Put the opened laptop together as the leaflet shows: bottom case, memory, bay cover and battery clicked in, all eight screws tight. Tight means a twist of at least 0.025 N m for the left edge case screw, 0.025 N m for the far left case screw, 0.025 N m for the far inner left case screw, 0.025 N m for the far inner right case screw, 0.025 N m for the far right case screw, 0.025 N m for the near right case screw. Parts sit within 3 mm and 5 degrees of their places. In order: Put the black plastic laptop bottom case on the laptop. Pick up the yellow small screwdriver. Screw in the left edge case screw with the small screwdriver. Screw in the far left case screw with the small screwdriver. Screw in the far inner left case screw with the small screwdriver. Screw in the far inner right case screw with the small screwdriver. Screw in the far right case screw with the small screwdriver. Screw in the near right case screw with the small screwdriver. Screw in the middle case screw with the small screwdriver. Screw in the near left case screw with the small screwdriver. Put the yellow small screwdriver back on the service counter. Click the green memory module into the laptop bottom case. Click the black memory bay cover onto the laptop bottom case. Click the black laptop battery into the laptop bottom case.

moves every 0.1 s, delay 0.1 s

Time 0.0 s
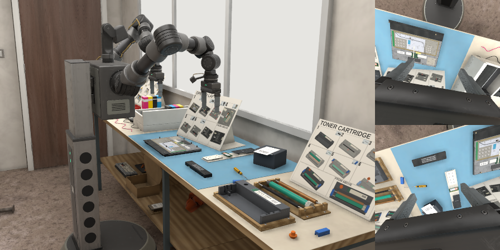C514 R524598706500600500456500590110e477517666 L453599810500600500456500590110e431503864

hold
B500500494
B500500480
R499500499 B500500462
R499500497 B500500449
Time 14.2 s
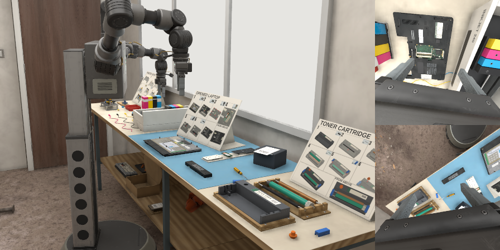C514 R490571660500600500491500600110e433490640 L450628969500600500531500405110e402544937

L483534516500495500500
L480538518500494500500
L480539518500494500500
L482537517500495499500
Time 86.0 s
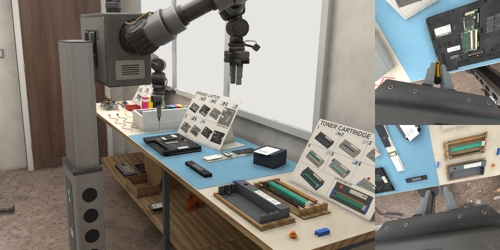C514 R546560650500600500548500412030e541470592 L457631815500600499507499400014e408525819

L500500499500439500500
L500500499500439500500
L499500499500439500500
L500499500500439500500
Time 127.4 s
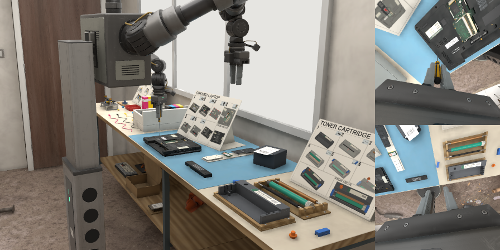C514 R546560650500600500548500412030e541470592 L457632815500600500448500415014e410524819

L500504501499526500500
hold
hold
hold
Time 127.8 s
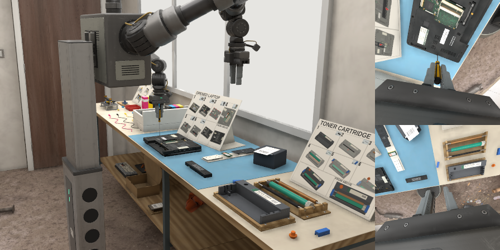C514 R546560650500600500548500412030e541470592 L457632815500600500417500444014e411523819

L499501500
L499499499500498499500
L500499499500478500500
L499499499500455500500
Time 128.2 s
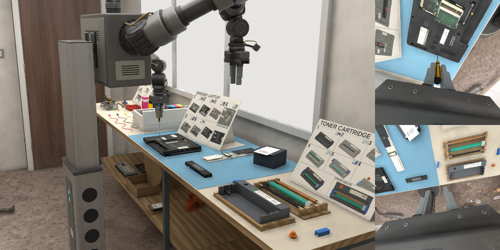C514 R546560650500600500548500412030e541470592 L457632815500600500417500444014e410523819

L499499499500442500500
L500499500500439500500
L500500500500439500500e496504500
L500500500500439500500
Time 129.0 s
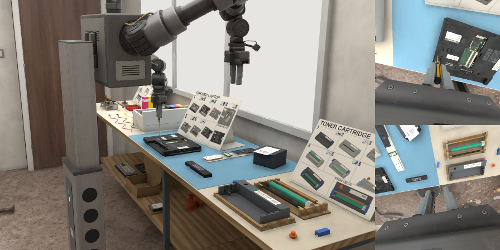C514 R546560650500600500548500412030e541470592 L457632814500600500557500418014e407528819

L501500500500440500500
L501500500500439500500
L500500500500439500500
L500500500500438500500
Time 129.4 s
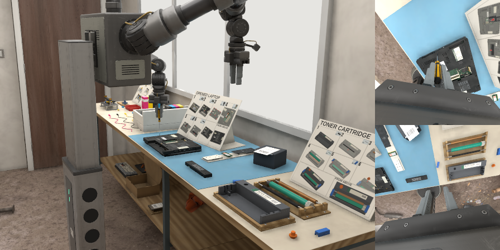C514 R546560650500600500548500412030e541470592 L457632814500600500599500488014e405530818

L500500500500438500500e499503500
L501500500500440500500
L501499500500439500500
L500500501499439500500
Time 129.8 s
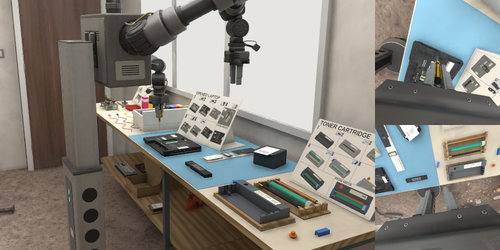C514 R546560650500600500548500412030e541470592 L457632815500600500573500568014e405532818

L500501501499440500500
L500501500500439500500
L499500500500439500500e499504499
L500500500500443500500
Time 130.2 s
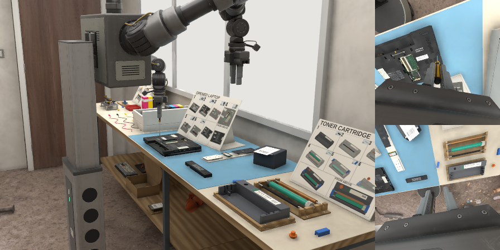C514 R546560650500600500548500412030e541470592 L457632815500600500497500600014e403535818

L500502500500463500500
L500504499500489500500
L500504499500521500500
L500504499500546500500
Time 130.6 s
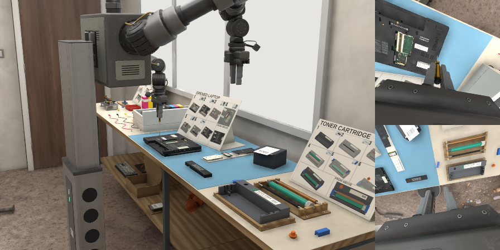C514 R546560650500600500548500412030e541470592 L457632815500600500447500585014e403536817

L500504500499559500500
L500504500499562500500e503494501
L500504499500563500500e504494501
L500504499500563500500e504494501
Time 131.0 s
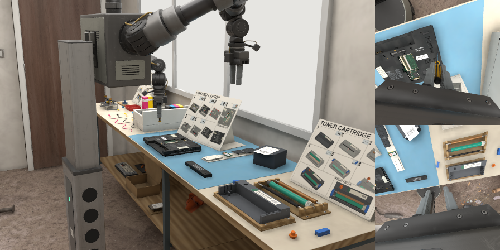C514 R546560650500600500548500412030e541470592 L457632815500600500514500599014e404535818

L500504499500562500500e503495501
L499504499500563500500e503495501
L499504499500562500500
L499504500499563500500
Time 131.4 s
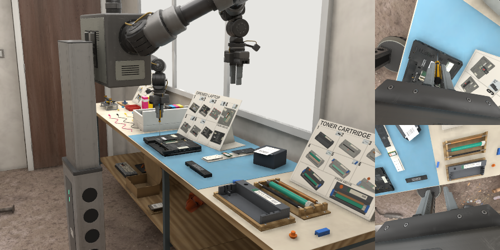C514 R546560650500600500548500412030e541470592 L457632814500600501584500554014e405532818

L499504500499563500500
L499504501499563500500
L499504500500562500500e503492501
L499504500500563500500
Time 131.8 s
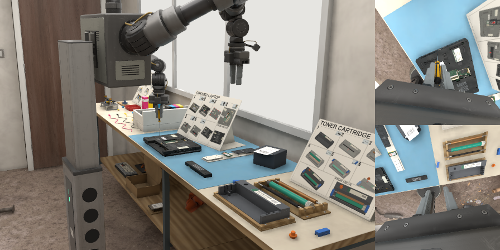C514 R546560650500600500548500412030e541470592 L457632815500600500596500472014e406530819

L499504500500562500500
L499504501499562500500
L500504501499563500500
L499504500500563500500
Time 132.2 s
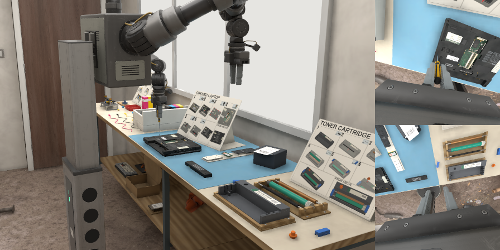C514 R546560650500600500548500412030e541470592 L457632815500600500541500409014e407527819

L500504500500563500500e506493500
L500504500500563500500e506492500
L500504501499562500500e506492500
L500504501499558500500
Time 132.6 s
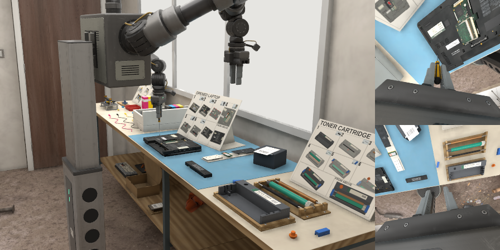C514 R546560650500600500548500412030e541470592 L457632815500600501458501409014e409524819

L500504501499539500500
hold
hold
hold
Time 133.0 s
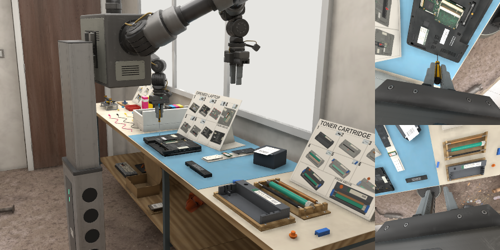C514 R546560650500600500548500412030e541470592 L457632815500600500417500444014e411522819

L500501500
L500499500500497500500
L500499499500477500500
L499499499500455500500
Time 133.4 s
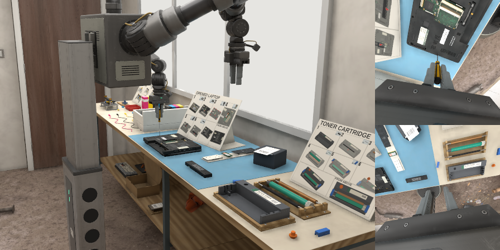C514 R546560650500600500548500412030e541470592 L457632815500600500418500443014e411522819

L499499499500442500500
L499499500500440500500e495505500
L500500500500439500500
L500500500500438500500
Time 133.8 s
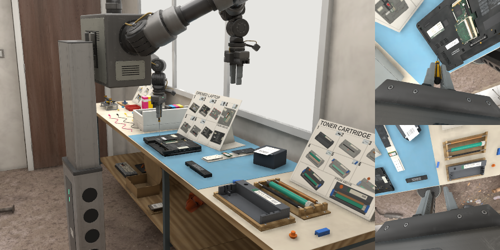C514 R546560650500600500548500412030e541470592 L457632815500600500475500403014e409525819

L500500499500439500500
L500500499500438500500
L500500499500439500500e498504500
L500500500500438500500
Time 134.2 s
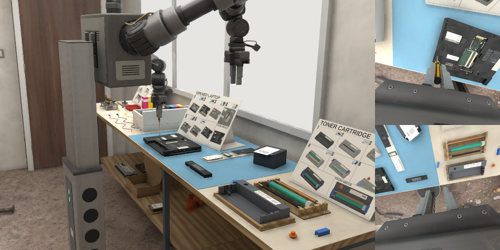C514 R546560650500600500548500412030e541470592 L457632815500600500557500418014e407528819

L500500499500438500500
L500500499500438500500
L501500500500438500500
L500500500500438500500e500504499
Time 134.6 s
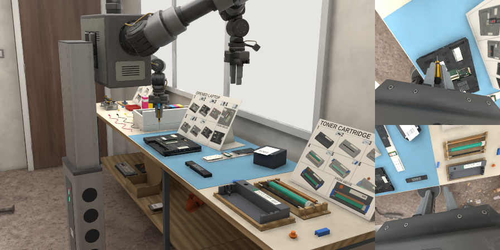C514 R546560650500600500548500412030e541470592 L457632814500600500600500491014e405530819

L501500500500438500500
L501500501499439500500
L500500501499439500500
L500500500500439500500
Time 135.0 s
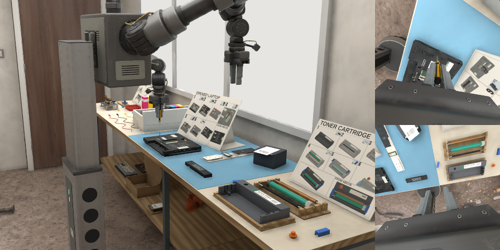C514 R546560650500600500548500412030e541470592 L457632815500600500571500570014e404532818

L500500500500439500500
L501500500500438500500e500504499
L499500501499439500500
L500501499500443500500
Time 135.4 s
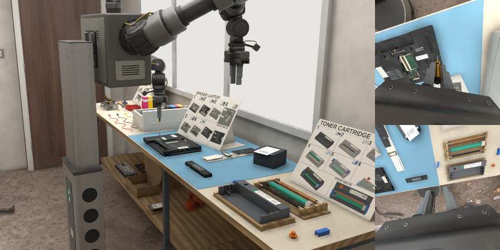C514 R546560650500600500548500412030e541470592 L457632815500600500493500600014e403535818

L500502500500462500500
L500503500500485500500
hold
L500503500500500500500
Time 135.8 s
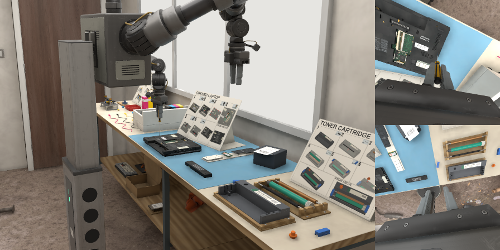C514 R546560650500600500548500412030e541470592 L457632815500600500442500582014e403536817

hold
hold
hold
hold
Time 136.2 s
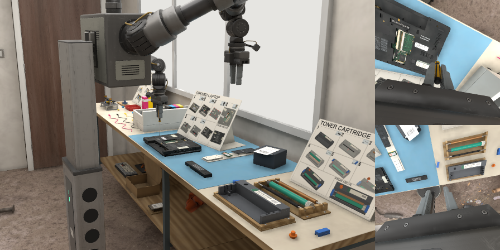C514 R546560650500600500548500412030e541470592 L457632815500600500442500581014e403537817

L500503500500504500500
L500503500500511500500
L500503500500520500500
L500503499500530500500
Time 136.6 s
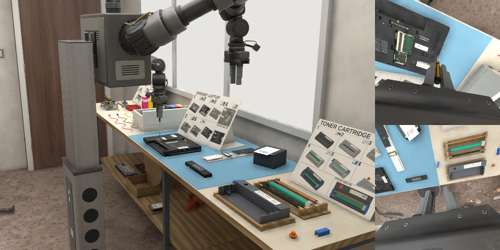C514 R546560650500600500548500412030e541470592 L457632815500600500447500585014e403536817

L500503499500540500500
L500503500499548500500
L500503500499552500500
L500503499500554500500
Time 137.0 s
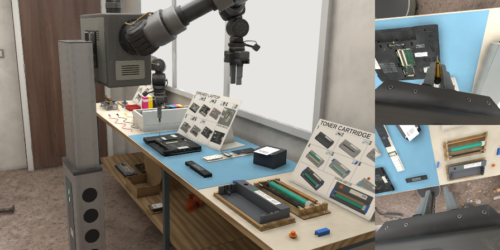C514 R546560650500600500548500412030e541470592 L457632815500600500494500600014e404536818

L500503499500555500500
L500503499500554500500
L500503500499555500500
L500503500499555500500
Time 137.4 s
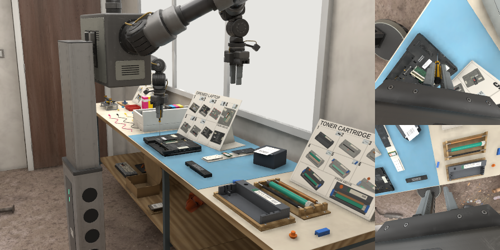C514 R546560650500600500548500412030e541470592 L457632814500600500563500577014e404534818

L500503500499551500500
L499503499500540499500
L499503499500527499500
L499503499500521499500
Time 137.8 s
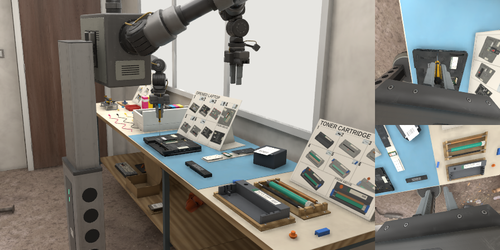C514 R546560650500600500548500412030e541470592 L457632815500600500598500522014e405533818

L500503501499519500500
L500503500499519500500
L500503499500519500500
L500503499500530500500
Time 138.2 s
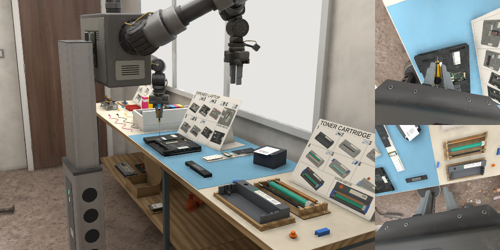C514 R546560650500600500548500412030e541470592 L457632815500600500600500495014e405532818

L500503501499543500500
L499503501499552500500
L499503499500554500500
L500502500500554500500
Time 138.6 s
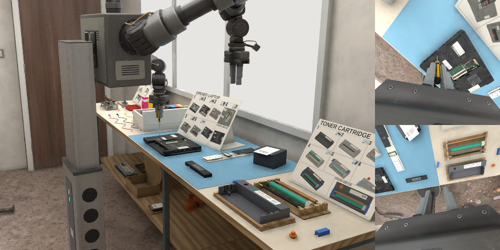C514 R546560650500600500548500412030e541470592 L457632815500600500584500446014e405531818

L500503501499555500500
L499503501499555500500
L499503500500555499500
L500502500500548500500
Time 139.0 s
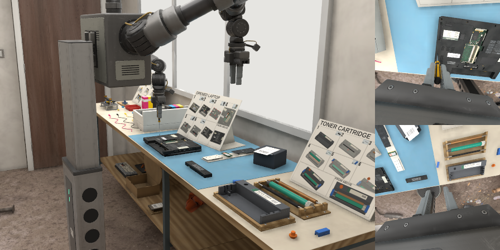C514 R546560650500600500548500412030e541470592 L457632815500600500524500403014e406530819

L500503501499535500500
L500503501499524500500
L500503499500519500500
L500503500500519500500
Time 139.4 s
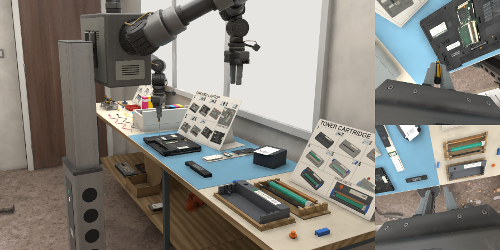C514 R546560650500600500548500412030e541470592 L457632815500600500473500404014e407529819

L500503501499519500500
L500502501499522500500
L499503500500534499500
L499503500500542499500
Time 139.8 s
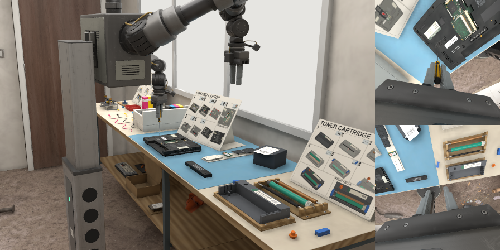C514 R546560650500600500548500412030e541470592 L457632815500600500449500414014e407528819

L500503500500532500500
hold
hold
L500503501499501500500
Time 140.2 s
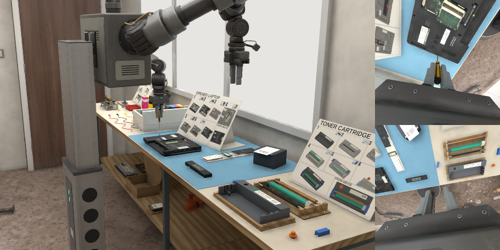C514 R546560650500600500548500412030e541470592 L457632815500600501419500441014e408527819

hold
hold
hold
hold
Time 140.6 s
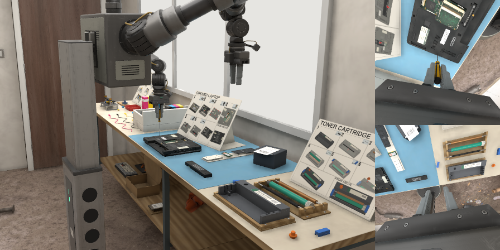C514 R546560650500600500548500412030e541470592 L457632815500600500419500442014e408527819

L500500500
L500497500500497500500
L500497499500477500500
L499498499500454500500
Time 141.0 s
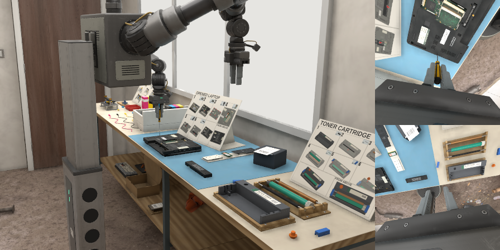C514 R546560650500600500548500412030e541470592 L457632815500600500420500440014e407527819

L498499499500442500500
L499499500500439500500e495503500
L500500500500438500500
L500501499500438500500
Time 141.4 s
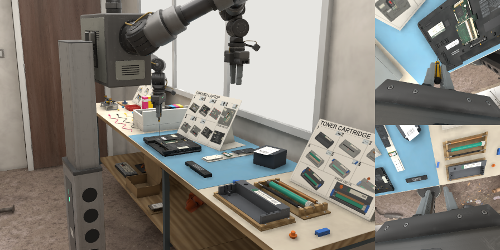C514 R546560650500600500548500412030e541470592 L457631815500600500480500402014e406529819

L500501499500438500500
L501500499500438500500
L500499500500438500500
L500500500500438500500e499504499
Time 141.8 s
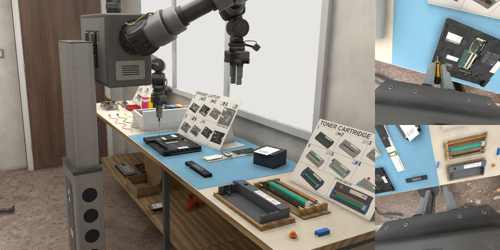C514 R546560650500600500548500412030e541470592 L457632815500600500561500421014e404532818

L500500499500438500500
L500500499500439500500
L500500500500439500500
L501500500500438500500
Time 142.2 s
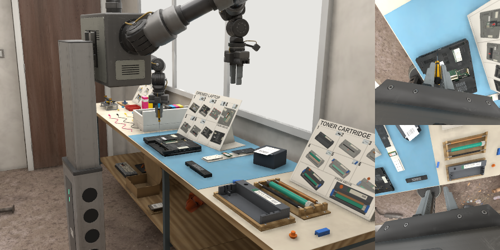C514 R546560650500600500548500412030e541470592 L457632814500600500600500495014e403534818

L500500501499438500500e500505499
L500500501499437500500
L500500500500438500500
L501500500500439501500
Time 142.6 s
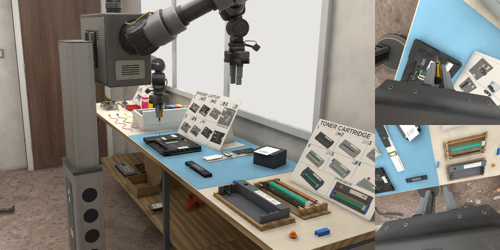C514 R546560650500600500548500412030e541470592 L457632815500600500568500574014e402536818

L501500499500438500500e500504499
L500500500500438500500
L500500500500439500500
L499501501499442500500
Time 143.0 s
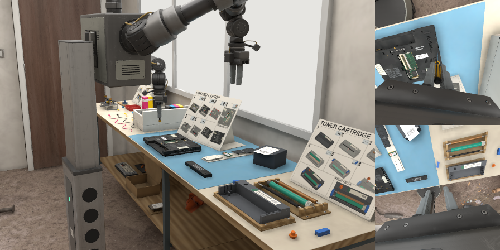C514 R546560650500600500548500412030e541470592 L457632815500600500488500599014e402538817

L499502500500462500500
L500503501500484500500
hold
hold
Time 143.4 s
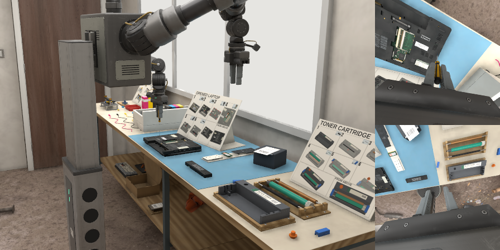C514 R546560650500600500548500412030e541470592 L457632815500600500438500578014e402540816

hold
L500501500
hold
hold
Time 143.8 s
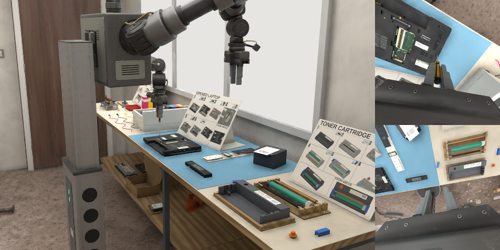C514 R546560650500600500548500412030e541470592 L457632815500600500438500578014e402540816

hold
L500502500
L500502500500501500500
L500502500500507500500
L500503500500515500500
L499503500500525499500
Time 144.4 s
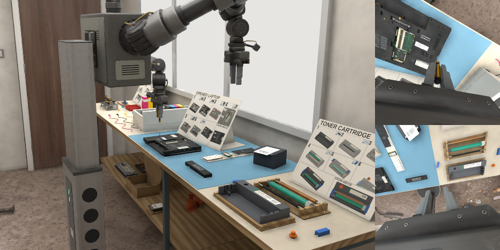C514 R546560650500600500548500412030e541470592 L457632815500600500440500580014e402540816

L499503500500534499500
L500503499500543500500
L500503500500548500500
L500503500500541500500
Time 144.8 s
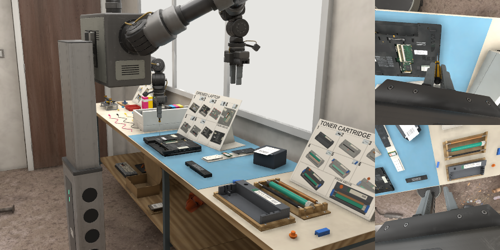C514 R546560650500600500548500412030e541470592 L457632815500600500480500598014e402539817

L500503499500529500500
L500503499500521500500
L500503499500519500500
L500502501499518500500
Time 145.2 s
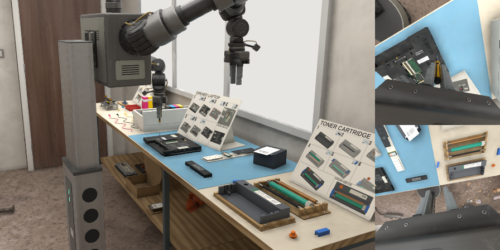C514 R546560650500600500548500412030e541470592 L457632815500600501525499597014e402539817

L500503501499518500500
L500503499500527500500
L500503499500541500500
L500503499500543500500
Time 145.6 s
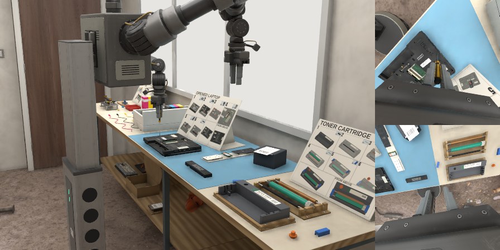C514 R546560650500600500548500412030e541470592 L457632815500600500551500586014e402538817

L500502499500532500500
L500503499500523500500
L500503500499519500500
L500503500499519500500
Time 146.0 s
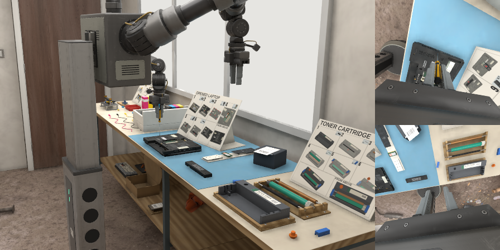C514 R546560650500600500548500412030e541470592 L457632814500600501585500553014e403537817

L500502500499519500500
L500503500499523500500
L500503499500535500500
L499503499500546499500
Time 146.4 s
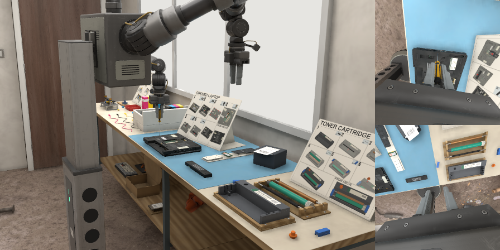C514 R546560650500600500548500412030e541470592 L457632815500600500596500528014e403537817

L498503499500553499500
L499503501499553500500
L502500501500481501500
hold
